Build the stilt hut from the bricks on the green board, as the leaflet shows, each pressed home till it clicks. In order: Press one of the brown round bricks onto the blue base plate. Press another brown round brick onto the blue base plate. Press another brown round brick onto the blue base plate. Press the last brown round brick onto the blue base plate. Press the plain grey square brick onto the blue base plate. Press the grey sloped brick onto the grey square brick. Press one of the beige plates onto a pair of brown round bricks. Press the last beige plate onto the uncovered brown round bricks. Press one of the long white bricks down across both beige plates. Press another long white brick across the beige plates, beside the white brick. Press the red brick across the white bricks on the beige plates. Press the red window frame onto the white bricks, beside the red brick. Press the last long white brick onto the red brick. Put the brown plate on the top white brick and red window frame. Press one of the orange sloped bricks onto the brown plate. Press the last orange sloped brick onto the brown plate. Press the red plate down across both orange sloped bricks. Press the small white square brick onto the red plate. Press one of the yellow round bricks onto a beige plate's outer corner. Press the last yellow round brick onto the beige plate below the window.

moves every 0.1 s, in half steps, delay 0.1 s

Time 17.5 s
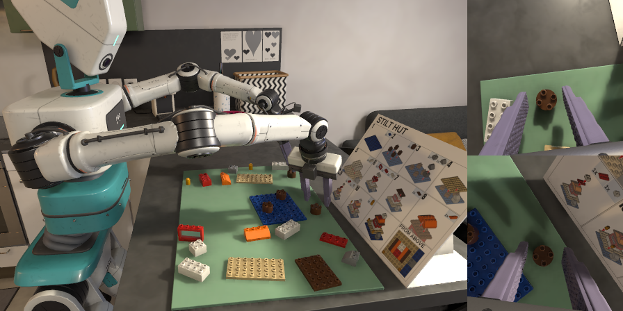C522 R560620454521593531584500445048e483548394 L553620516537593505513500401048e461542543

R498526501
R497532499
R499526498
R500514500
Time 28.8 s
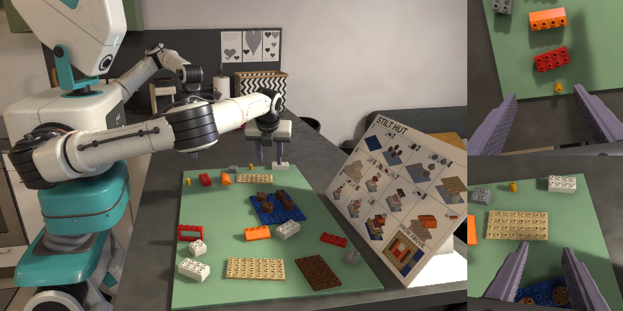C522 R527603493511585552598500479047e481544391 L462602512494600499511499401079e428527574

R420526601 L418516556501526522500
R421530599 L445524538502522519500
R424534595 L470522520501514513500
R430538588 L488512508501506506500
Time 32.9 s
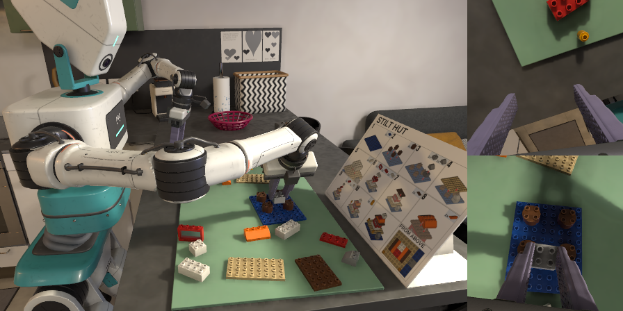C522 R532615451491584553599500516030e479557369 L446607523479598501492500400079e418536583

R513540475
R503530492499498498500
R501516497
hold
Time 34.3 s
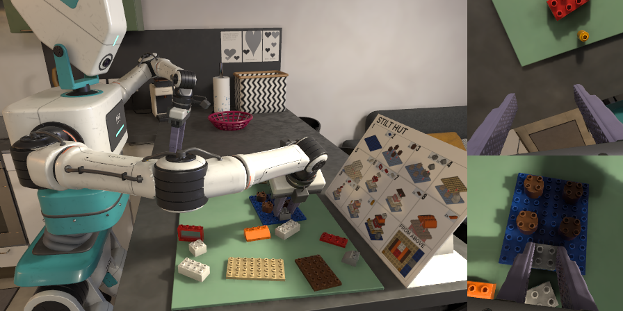C522 R534623446490585552598499520030e479561368 L446607523479598502492500400079e418535583

R498518505
R498522505
R498518505
R498516505
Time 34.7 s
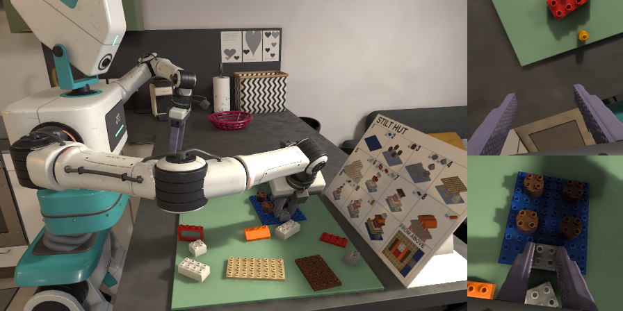C522 R534624446490585552598500520030e479561369 L446607522479598502492500400079e418535583

R499510503
R498502501
R498500501
hold
hold
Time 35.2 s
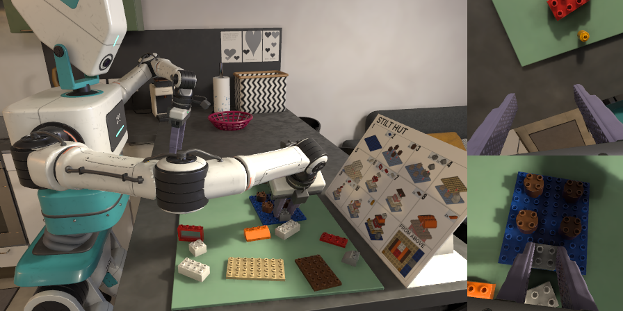C522 R534624446490585552598500520030e479561369 L446607523479598501492500400079e418536583

hold
R500500500498500501514
hold
hold
hold
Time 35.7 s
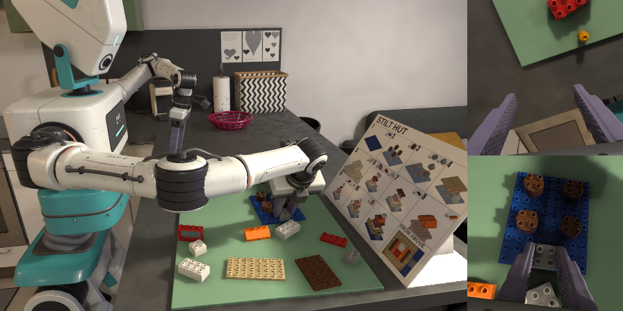C522 R534624446489585551598500520030e479561369 L446607523479598501492500400079e418535583

hold
hold
R500498500 L502498499
R500482500 L508484499
R502466499500504500500 L521472497
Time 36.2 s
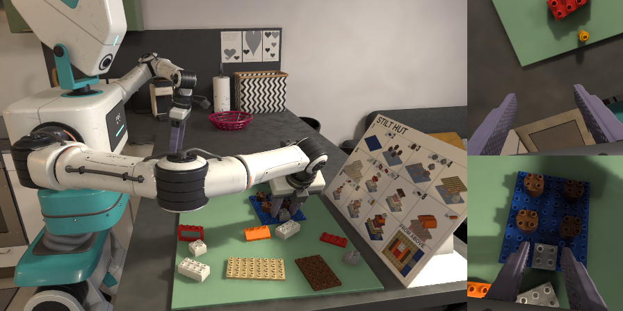C522 R534624446489585551598500520044e479561369 L446607523479598501492500400079e418535583

R512460492500524500500 L557474490e536474473
R522464481497548499500 L596488484e564472456
R535474467496566500500 L618504480e581484446
R543480459495574502503 L626514479e589496438
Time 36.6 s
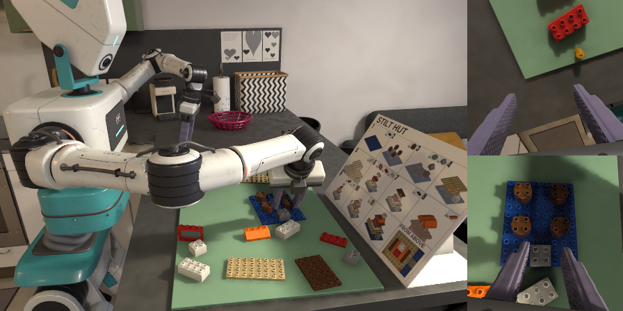C522 R536616444499586551600500502044e477556364 L458602520479598501492500400079e425531578

R549486452495578502500 L631522479e587506435
R550490445495578502500 L632528481e583512430
R550494440495578504500 L629534480501502497500
R552498440495578504500e497466508 L626540479
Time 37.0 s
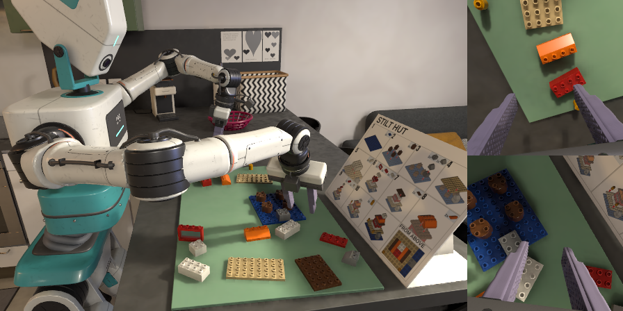C522 R546613433525588541585500447047e472548357 L486606515478598501492500400079e444531563

R550500440497578503500e501466517 L621548481
R548500437497578503500e504470523 L609552484
R546504436498578505500 L577550490
R545506438499578507500 L545544493
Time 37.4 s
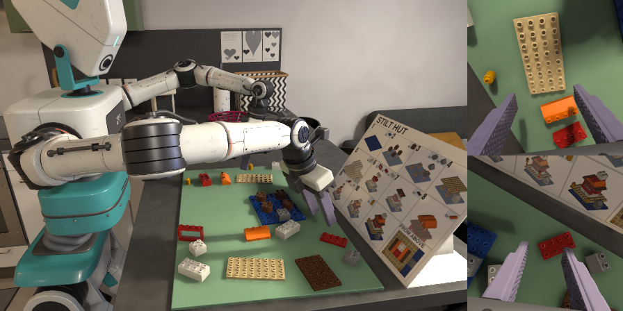C522 R557613420540590519542500409047e472542360 L511615511478598502491500400079e460541544

R540508443498578505500 L521526497
R536512444498578505500 L507510501
R530516449500574504500
R523520459502568504500
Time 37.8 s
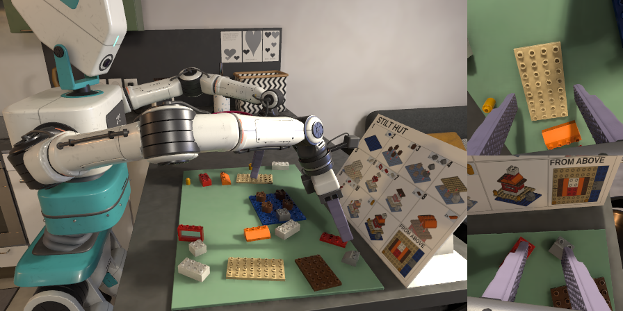C522 R565615407539592494484500401047e476541370 L517621510479598502491500400079e463546538

R515522474502554504500 L500500500
R508518488501536502500
R502510495500518500500
hold
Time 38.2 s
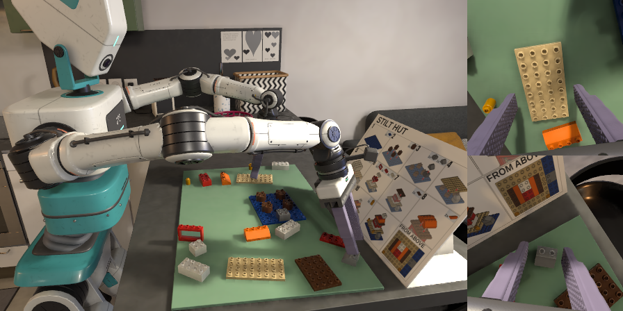C522 R569619400532593481446501416047e481545381 L517622510479598502491500400079e463546539

hold
hold
R500514500498498501500
R497528499
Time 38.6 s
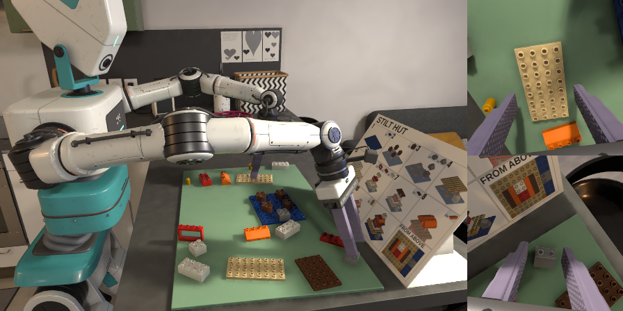C522 R569619400531593480444501417047e481546381 L517621510479598502491500400079e463546539

R497534499
R499528498500498500460
R500516500500498500460
R500504500499500498460
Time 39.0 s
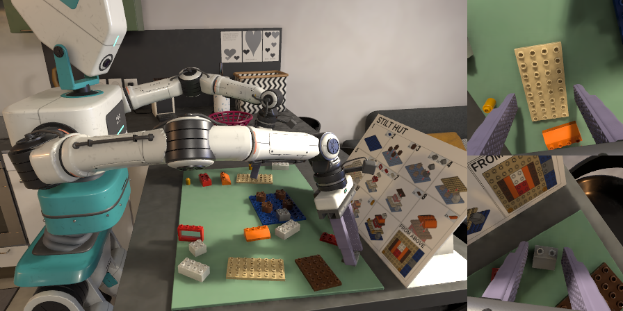C522 R568626400531593480446500416047e481548381 L517621510479598502491500400079e463546539

R500500500499500498460
hold
hold
R500498500
R499488503500494500500
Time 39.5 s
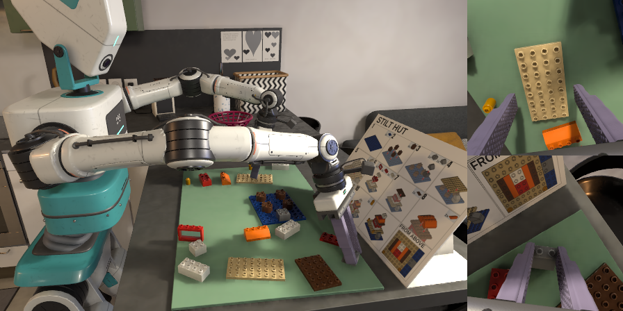C522 R568626400532593479446500416030e481548381 L517621510479598502491500400079e463546539

R498478505500484500500
R492472517501464502500
R483472530501446502500e483472457
R473472543500432500500
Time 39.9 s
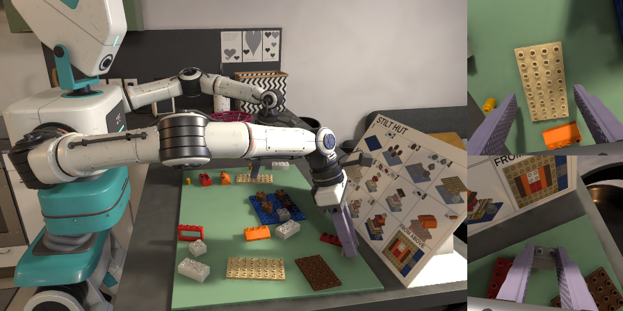C522 R567621402535593486463500407030e480546377 L517621510479598502491500400079e463546539

R466476552500426500500
R463480558501424502500
R459484560501424502500
R455484562501424502500
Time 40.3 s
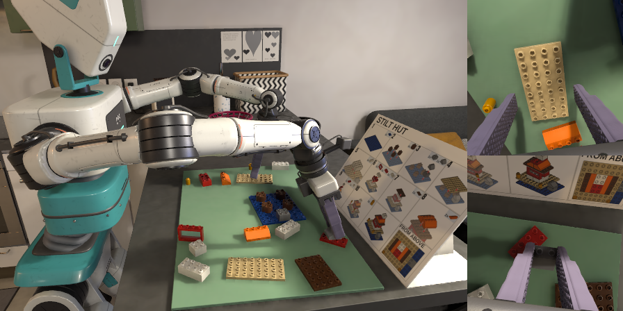C522 R560616414537593506517499402030e475542367 L517621510479598502491500400079e463546539

R453486562500424500500
R453490562500424500500
R453494561501424502500
R450496560501424502500e504512505
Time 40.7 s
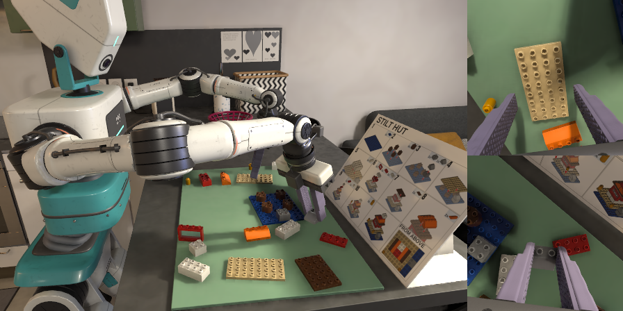C522 R550613428528593525568499427030e474544362 L517621510479598502491500400079e463546539

R449498558500424500500
R452500554500422500500
R457504550501424502500
R462510543501428502500
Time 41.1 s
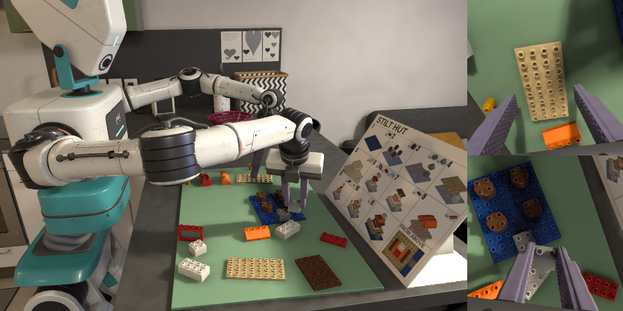C522 R540613440509593536597500476030e476547365 L517621510479598502491500400079e463546539

R468516532500434500500
R478520519499452498500
R491522509502472499500
R498518501500488500500
